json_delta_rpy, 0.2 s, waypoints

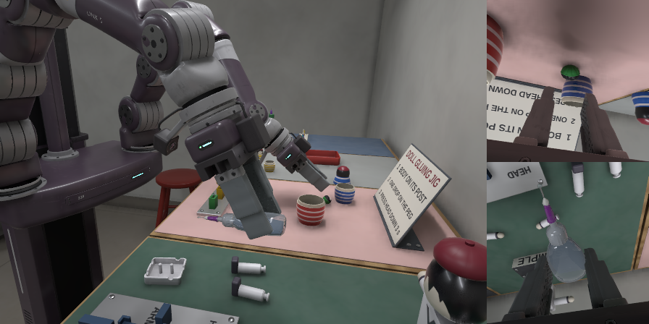R 637 -192 147, 46 8 -89, -17 98 -1, 38. L 606 206 55, 70 28 -66, -37 93 -1, 32. Base. Camera 778 -509 324, -45 84 -30, 88 47 1

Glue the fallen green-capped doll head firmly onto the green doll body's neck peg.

{"right": {"position": {"x": -0.1, "y": 0.2, "z": 0.1}, "rotation": {"roll": 0.0, "pitch": -0.1, "yaw": 0.0}, "grip": 0.39}, "left": {"position": {"x": 2.3, "y": -1.2, "z": -6.2}, "rotation": {"roll": -0.7, "pitch": 1.2, "yaw": 6.7}}, "base": {"forward": -0.1, "left": 0.0, "turn_left": 0.0}}
